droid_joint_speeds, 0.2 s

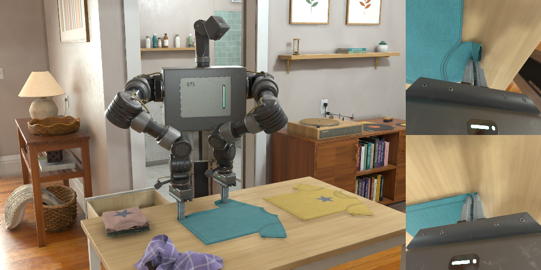R joints 87 15 -126 112 -56 -16 74, 403 -141 814, 1 0 -100, -94 -34 -1, 4. L joints 81 -7 -125 125 -66 -26 147, 264 53 814, 0 0 -100, -95 -33 0, 5. Torso joints 781. Base. Camera 1910 -262 1445, -97 13 -21, 14 99 -1

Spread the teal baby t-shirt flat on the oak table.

[0.00, 0.00, 0.00, 0.00, 0.00, 0.00, 0.01, 0.95, 0.00, 0.02, 0.00, 0.00, 0.01, 0.00, -0.02, 0.95, 0.000, 0.000, 0.000, 0.00]
